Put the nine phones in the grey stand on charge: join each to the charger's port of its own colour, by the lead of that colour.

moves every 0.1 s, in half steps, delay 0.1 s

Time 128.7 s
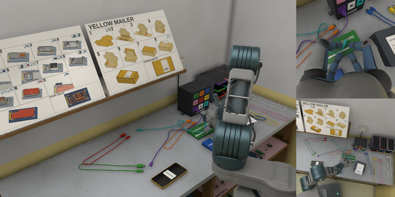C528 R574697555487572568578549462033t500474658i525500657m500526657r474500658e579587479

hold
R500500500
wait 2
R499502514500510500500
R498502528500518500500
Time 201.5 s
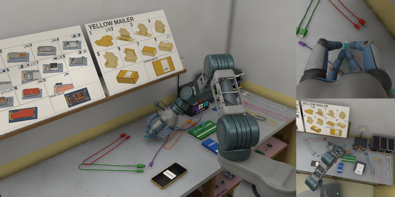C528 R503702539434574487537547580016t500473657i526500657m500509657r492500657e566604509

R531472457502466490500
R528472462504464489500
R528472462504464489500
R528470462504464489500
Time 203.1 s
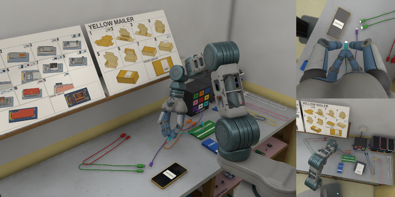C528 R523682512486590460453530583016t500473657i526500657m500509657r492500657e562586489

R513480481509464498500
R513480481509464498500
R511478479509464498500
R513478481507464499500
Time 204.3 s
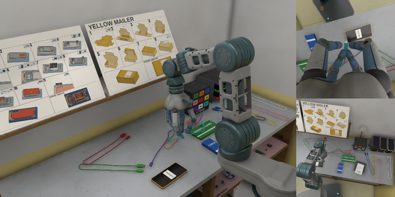C528 R532670500512596476406518528016t500473657i526500657m500509657r492500657e566577466

R516490485500464500500e511496479
R516490488500462500500
R515492487500462500500
R518492487500464500500
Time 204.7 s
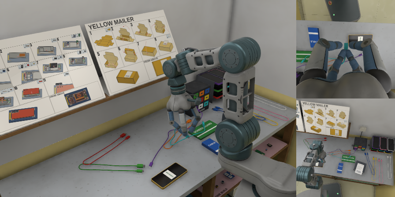C528 R536667497517597481402518501016t500473657i526500657m500509657r492500657e569576461

R518492487500464497500
R516490488500464497500
R515492487500462500500
R518492487500462500500
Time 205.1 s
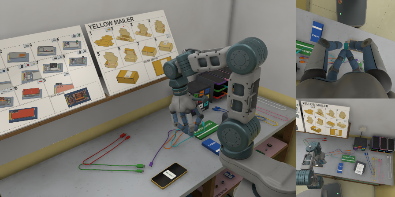C528 R540666495522597487405518475016t500473657i526500657m500509657r492500657e574575459

R518492487500464500500
R518490487500464500500
R516490485500464500500
R516492485499464499500
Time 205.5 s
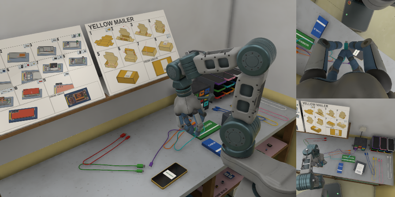C528 R543664492524597494416518449016t500473657i526500657m500509657r492500657e580575457

R516494488499466499500
R513494491500472500500
R509494492500482500500
R504498496500490500500
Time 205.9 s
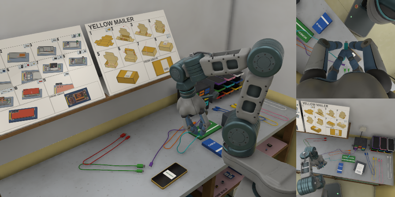C528 R547662490525597499429518432016t500473657i526500657m500509657r492500657e587576456

R500500500
hold
hold
hold
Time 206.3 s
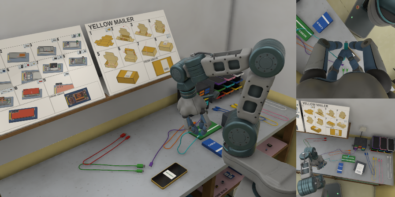C528 R547662490525597500431518430016t500473657i526500657m500509657r492500657e588576456

hold
hold
hold
R493508507500492497500
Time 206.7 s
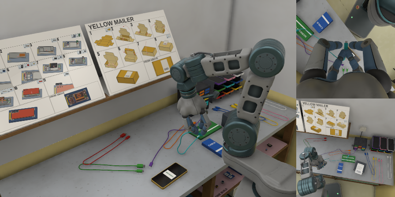C528 R547662490525597500431518430016t500473657i526500657m500509657r492500657e588576456

R484516512500482494500
R473522518502474490500
R470526521502468490500
R469528522502464490500
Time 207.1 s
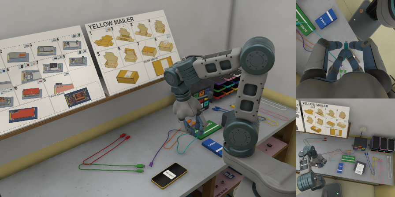C528 R543666493530595504443522421016t500473657i526500657m500509657r492500657e582575459

R469530522504464489500
R467530524504464489500
R467528524505464490500
R469528522506464492500
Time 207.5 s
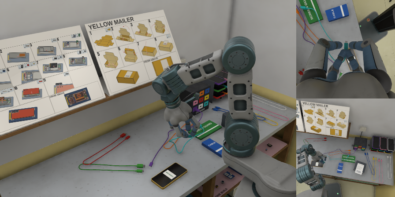C528 R536672498536592514468527409016t500473657i526500657m500509657r492500657e569576463

R469528522506466492500
R473532524508466491500
R480536529508466491500
R491542535510466491500
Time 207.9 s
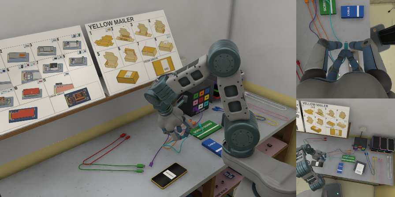C528 R530679504537589528494532405016t500473657i526500657m500509657r492500657e558579463

R500550540512466489500
R509554543512466489500
R514556546513466491500
R515558548516468491500
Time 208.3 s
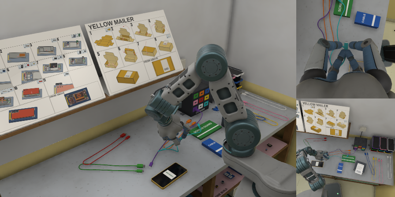C528 R530689513535583544520539410016t500473657i526500657m500509657r492500657e549583465

R515558548515468492500
R514554543514472495500
R516546539513476497500
R515536532510484496500
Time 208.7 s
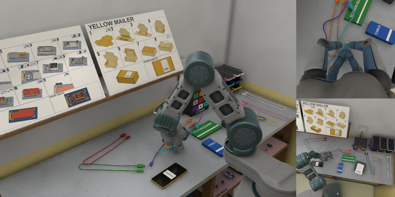C528 R533701523528576559541546421016t500473657i526500657m500509657r492500657e540589467

R512528529507490499500
R513524526504494499500
R511520522503496500500
R506510513503498500500
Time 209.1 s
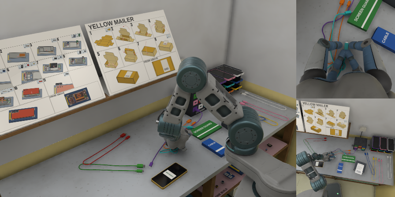C528 R536707529525572564548548427016t500473657i526500657m500509657r492500657e535595471

hold
hold
hold
hold
Rt500501500i499500500m500510500r490500500
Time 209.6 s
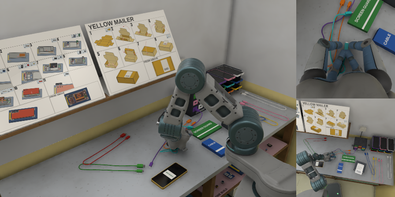C528 R536708530525572565548549428016t500473657i526500657m500509657r492500657e535596472

Rm500522500r477500500
Rm500525500r474500499
Rm500513501r486500500
Rm500508502r492500502
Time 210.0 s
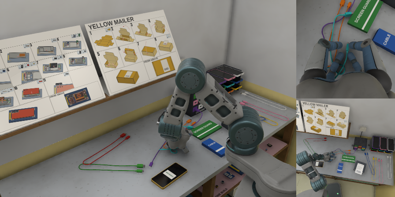C528 R536707530525572565548549428031t500474657i525500657m500524655r475500655e535596471

hold
Rm500506503
Rm500506503r494500503
R500502500m500506504r494500504
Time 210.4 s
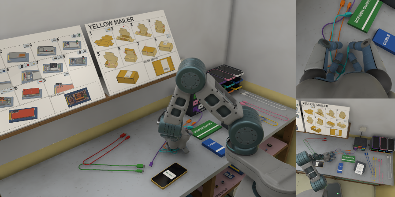C528 R536707530525572565548549428031t500474657i525500657m500524655r476500655e535596471

R500498500m500507504
R500492497r494500504
R498478491m500506503r494500503
R495464483
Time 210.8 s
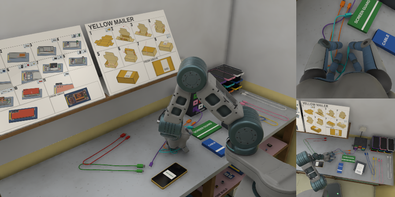C528 R536706530525572565548549428035t500474657i525500657m500529659r472500659e536595471

R490462474m500498499r502500499
R489474470m500496498r504500498
R491488478m500495498
hold
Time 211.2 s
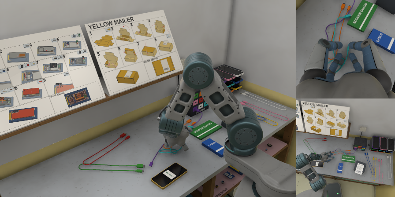C528 R534699524524572565548549428035t500474657i525500657m500528658r472500659e539590466

Rr502500499
hold
hold
hold
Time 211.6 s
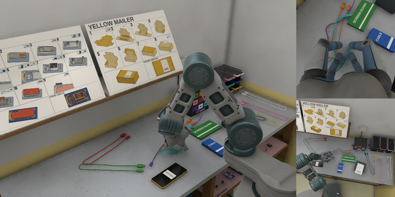C528 R534699524525572565548549428033t500474657i525500657m500526658r474500658e539590466

hold
hold
hold
hold
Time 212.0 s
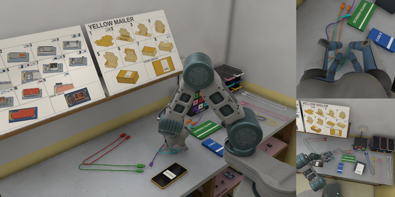C528 R534699524525572565548549428033t500474657i525500657m500526658r474500657e539590466

R500496500
R505478493
R511456488
R515438484
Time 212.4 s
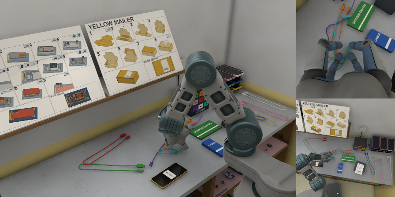C528 R535696523525572565548549428033t500474657i525500657m500526658r474500657e541588465

R517432483e576464489
R514442485e570474494
R512460489e548486500
R503480495
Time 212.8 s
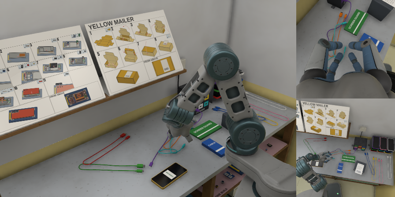C528 R538683520524572565548549428033t500474657i525500657m500526658r474500657e555581463

R500494497
R500500500
hold
hold
R500500500499502501500
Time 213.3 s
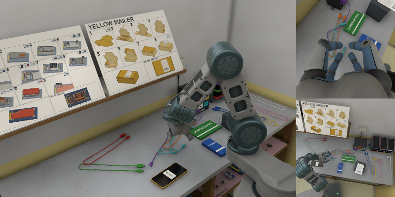C528 R538682519525572565548549428033t500474657i525500657m500526658r474500657e558580463

R500504500498506504500
R501508501499514508500
R500512503499520514500
R500516503499528520500
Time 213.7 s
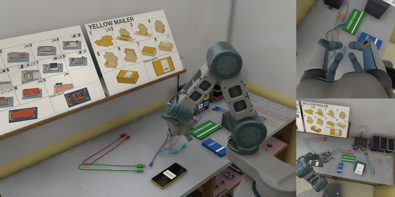C528 R538683519526573563541551424033t500474657i525500657m500526658r474500657e558580463

R501520504498534525500
R501524504498542528500
R502524506498548531500
R498526507498556534500
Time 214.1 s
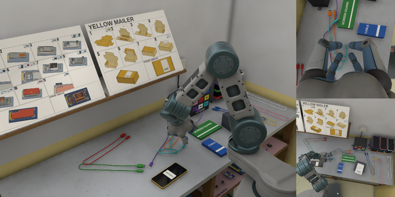C528 R538687520528579555509555417033t500474657i525500657m500526658r474500657e557581466

R498528510498562537500
R496530511499568538500
R496528514500576540500e495504528
R495528515500582540500
